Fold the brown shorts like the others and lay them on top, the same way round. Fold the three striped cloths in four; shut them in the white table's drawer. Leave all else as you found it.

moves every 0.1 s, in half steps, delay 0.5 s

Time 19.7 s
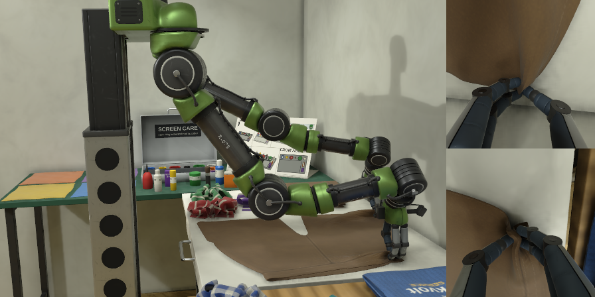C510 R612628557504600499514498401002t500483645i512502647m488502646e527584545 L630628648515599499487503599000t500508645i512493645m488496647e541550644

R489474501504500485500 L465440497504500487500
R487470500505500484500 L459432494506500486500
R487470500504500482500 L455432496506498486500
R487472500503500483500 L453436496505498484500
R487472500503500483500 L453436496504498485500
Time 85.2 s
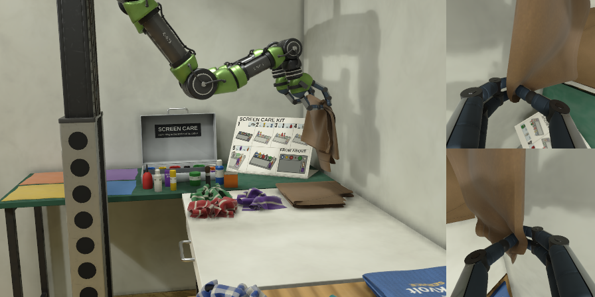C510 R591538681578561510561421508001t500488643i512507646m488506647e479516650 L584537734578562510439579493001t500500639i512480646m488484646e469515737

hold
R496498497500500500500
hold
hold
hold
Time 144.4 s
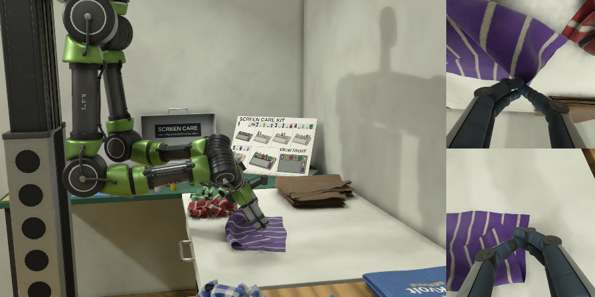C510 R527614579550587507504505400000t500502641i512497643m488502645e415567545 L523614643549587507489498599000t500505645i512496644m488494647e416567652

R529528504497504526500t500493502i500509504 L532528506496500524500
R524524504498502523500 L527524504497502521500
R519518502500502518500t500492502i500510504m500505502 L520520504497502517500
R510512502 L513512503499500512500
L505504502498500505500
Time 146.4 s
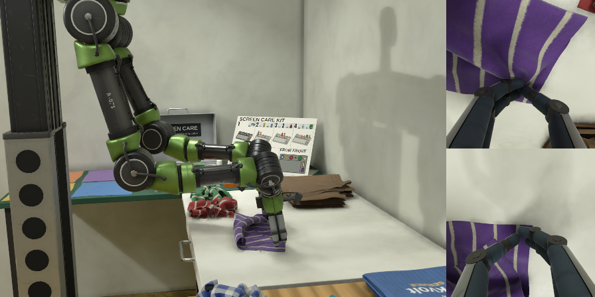C510 R538624580517599502498502400013t500484643i512512647m488518649e443565549 L535627645517598502491499600000t500505645i512497644m488494647e444559647

R469456504m500499500
R470464506499502503500i500499500
R475472504i500499500
R482482504t500501500
hold
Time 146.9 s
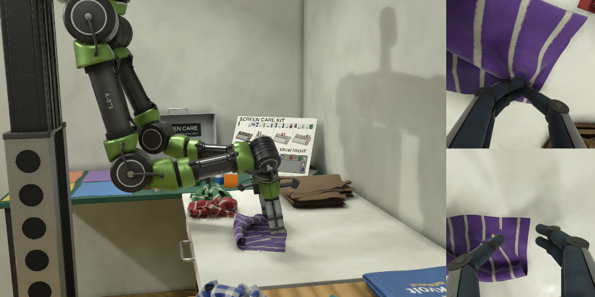C510 R535614580516599502498503400050t500466645i512533647m488532647e441565549 L535627645517598502491499600000t500505645i512497644m488494647e444559647

Rt500502500i500498499m500499499
hold
hold
hold
L493498499
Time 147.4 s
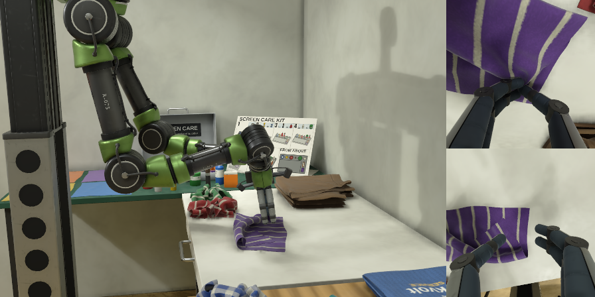C510 R530607581515599502497503400047t500467645i512532647m488531647e437566549 L535627645517598502491499600000t500505645i512497644m488494647e444559647

L488498499
L481500498
L479500497
L476500496
L474498497
L477498498
L481498498
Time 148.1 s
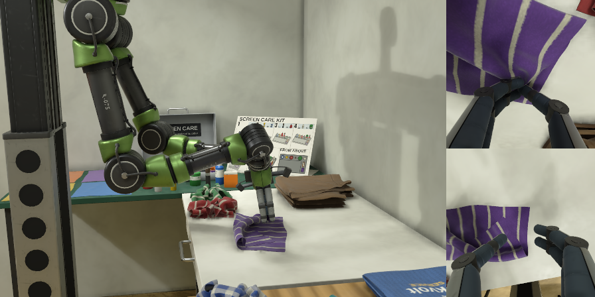C510 R530606581514599502497503400044t500469645i512530646m488530646e437566549 L534627644517598502491499600000t500505645i512497644m488494647e444559647

L488500499
hold
hold
hold
hold
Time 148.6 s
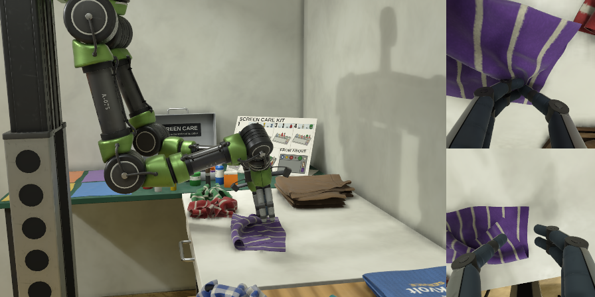C510 R530606581514599502497503400044t500469645i512530646m488530646e437566549 L530627644517598502491499600000t500505645i512497644m488494647e439561647

Lt500473482i500516491m500523487
Rt500507499i500494499m500494499 Lt500489492i500502497m500508494
Rt500502500i500498500m500498500 Lt500512500i500485502m500488500
Rt500506499i500495499m500495499 Lt500522501i500478503m500480500
Rt500517495i500486497m500486497 Lt500524502i500477503m500478501
Rt500502500i500498500m500498500 Lt500515501i500486501m500486500
Rt500496502i500503502m500502502 Lt500505500i500495500m500495500
Ri500507502
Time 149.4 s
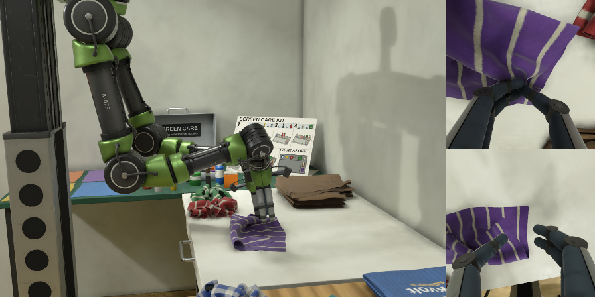C510 R530606581514599502497502400042t500470645i512529646m488529646e437566549 L529627644517598502491499600000t500505644i512496644m488494646e438562647

Rm500504501 Lt500499500
hold
Rt500499500
hold
hold
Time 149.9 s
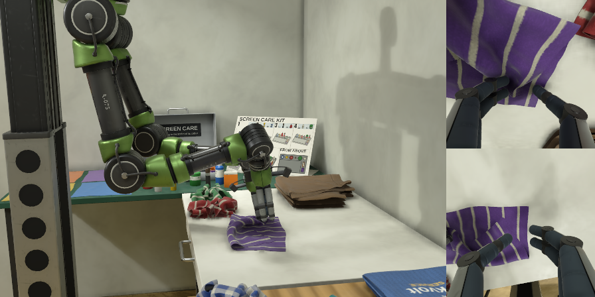C510 R530606581514599502497502400030t500476645i512524646m488524646e437566549 L529627644517599502491499600038t500528645i512473646m488473646e438562647

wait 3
R500500500501500502500 L498496501
R502502499 L498488501
R505504502500502504500 L498480501
R508508503500504504500 L497470499
R511512504500508504500 L497464499
R515514504499510507500 L497460499
R518518504499510507500 L503462501501502502500
R521522505500510509500 L510470502502506504500
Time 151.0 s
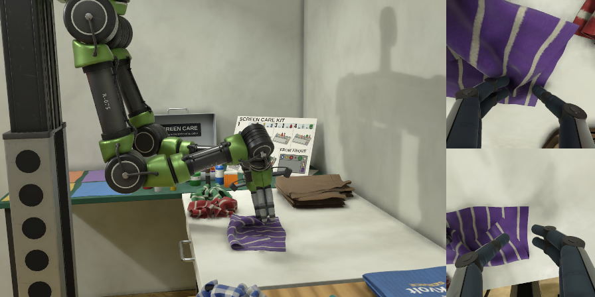C510 R530607581514599502496503400036t500473645i512526647m488526647e437566549 L529626644517598502491499600037t500527645i512473646m488473646e438562647

R520524504499510507500 L519480502501510506500
R518522504501510506500 L528488502501510506500
R513518503500508504500 L533492504501510506500
R511514504499506503500 L538494504500508504500
R510512502499506503500 L538496504500508504500
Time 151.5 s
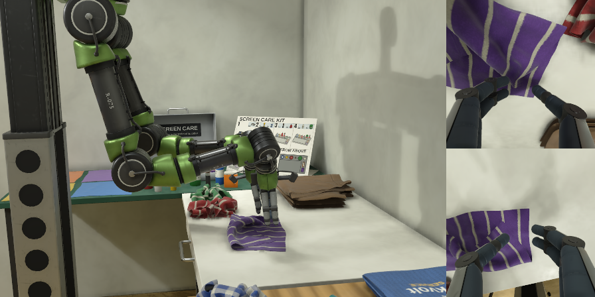C510 R533610582509600501491502400036t500473645i512526647m488526647e441565550 L529619644517599502492499600037t500527645i512473646m488473646e438562648

R508512503499506503500 L538496504502508504500
R505512502 L535496503502506504500
R505508502501504502500 L530496501501506502500
R503506501 L522498500
L512498501500502500500
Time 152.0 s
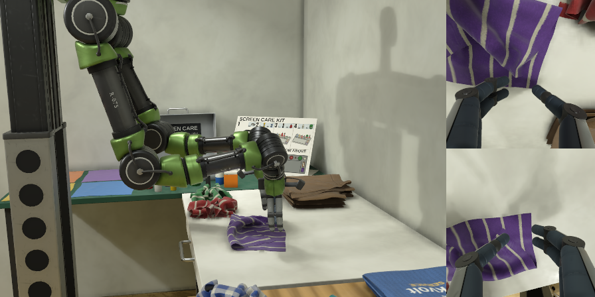C510 R537614583505600501484501401036t500473645i512526647m488526647e446564550 L536617644513599502499499600037t500527645i512473646m488473646e444559647

hold
L498498501
hold
hold
R498504501 L496506502499500503500
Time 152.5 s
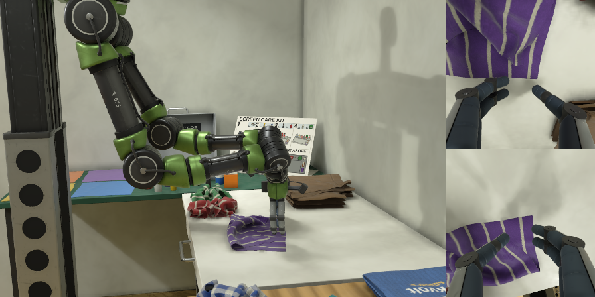C510 R538617583503600501481501402036t500473645i512526647m488526647e448564551 L543617644511599502503498600037t500527645i512473646m488473646e451556645

R499512503498500501500 L497512504
R501520502 L496522506497498504500
R502528504 L496528509497498504500
R502530504499502503500 L496532509496498504500
R502532504 L496532509496498506500
R502532504497500504500 L496532509496496506500
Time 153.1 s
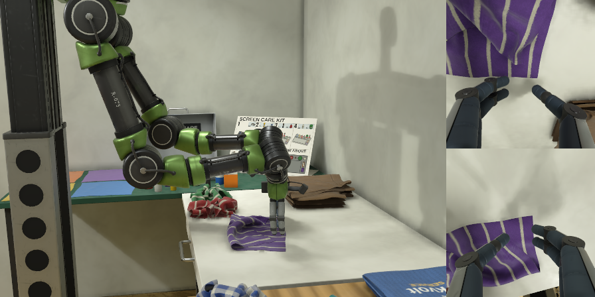C510 R538617583503600501481501402036t500473645i512526647m488526647e448564551 L543617645510600502503498600037t500527645i512473646m488473646e452555645

R503532501 L496532509496496506500
R501528502 L496528509
R501522502498500501500 L496522506497498504500
L497512504
R498506501
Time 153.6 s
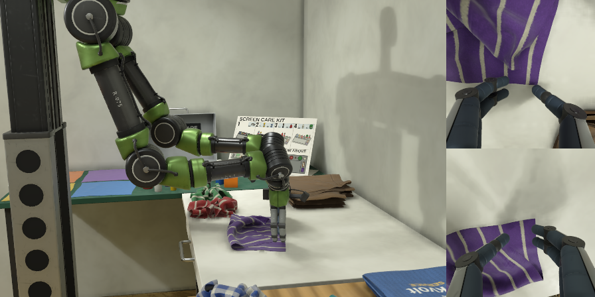C510 R539623584501600500481500402036t500473645i512526647m488526647e449563551 L542623646506600500502500600037t500527645i512473646m488473646e454554646

hold
hold
hold
L498500501
R498500501 L498502501
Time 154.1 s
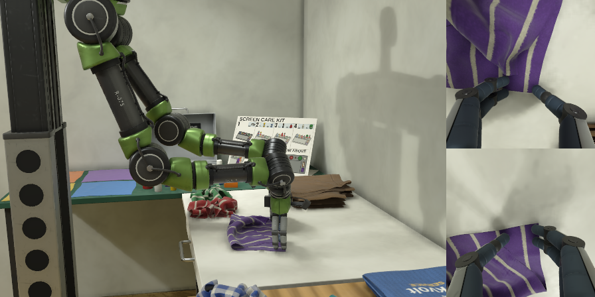C510 R539628584500600498481498402036t500473645i512526647m488526647e451562552 L542628647503600498500502600037t500527645i512473646m488473646e457553646

R498504501 L498504501
R497506499 L498504501t500498500i500501500m500501500
R497506499 L498506501t500495499i500504500m500504500
R499506498 Lt500492498i500506499m500506499
hold
Lt500497500
Li500501500m500501500
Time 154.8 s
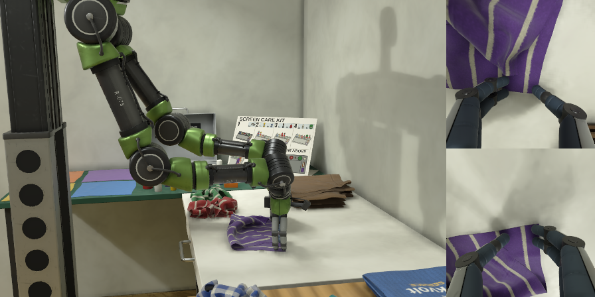C510 R539629584500600498481498402036t500473645i512526647m488526647e452562552 L542629647503600498500502600037t500527645i512473646m488473646e457552646

Rt500499501 L496504500t500501502
R497504499 Lt500502501i500500501
L496506500
Lt500502501m500500501
Rt500498500 Lm500499501
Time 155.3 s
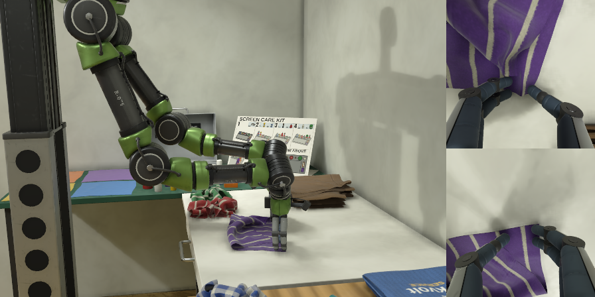C510 R540629584500600499481499402036t500474645i512526647m488526647e452562552 L542629647503600498500502600024t500520643i512478645m488479645e458552646

Lt500502501
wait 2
Rt500503501i500496500m500496500 Lt500499500i500501500m500502500
R499504503t500504500i500495500m500495500 L497506499t500489496i500509497m500510497
R498504505 L496506497t500479491i500518494m500518494
R498506505t500505500i500495500m500495500 L497504495t500472485i500524490m500524490
R498504505i500495500m500495500 L496502493t500479489i500521492m500519492
R498504505t500504500 L496500493i500515494m500515494
R498504505t500504500i500495500m500495500 L496502493t500486493i500515494
R498504505t500504500i500495500m500495500 L497504495t500485493i500515494m500515494
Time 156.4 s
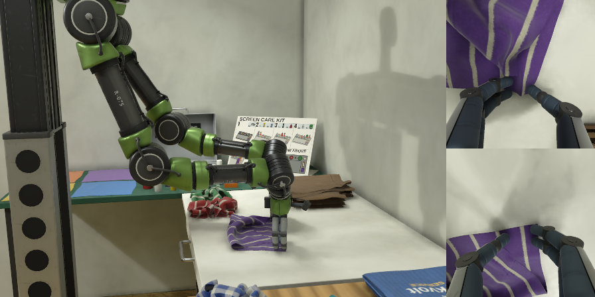C510 R540629584500600499481499402032t500474645i512523646m488524646e452562552 L542629647504600498500502600020t500518643i512480645m488481646e458552646

R498506505t500504500i500495500m500495500 L498506492t500484492i500515493m500515493
R498506505t500504500i500495500m500495500 L498506492i500516493m500516493
R499506507t500504500i500495500m500495500 L498506492t500483490m500516492
R499504507i500495500m500496500 L498506492
R499506507t500503501i500495500m500496500 L498506492i500517492m500516492
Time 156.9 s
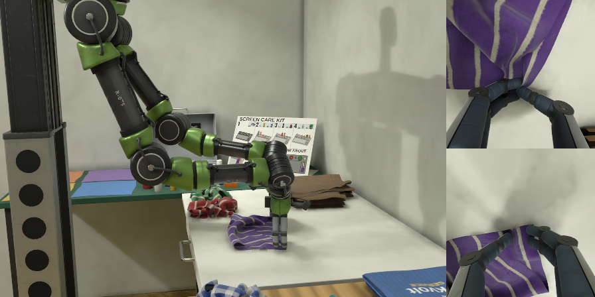C510 R540629585500600499481499402021t500479645i512517646m488517646e452562552 L542630646503600498500502600000t500503638i512493642m488493642e458552646

R499506507t500503501i500495500m500496500 L496504491
Rt500503501i500495500m500496500 L496504493
R499506503t500504500i500495500m500495500
R498506501t500505500i500494500m500495500 L498506496t500482490
R498504501t500505500i500499499m500495500
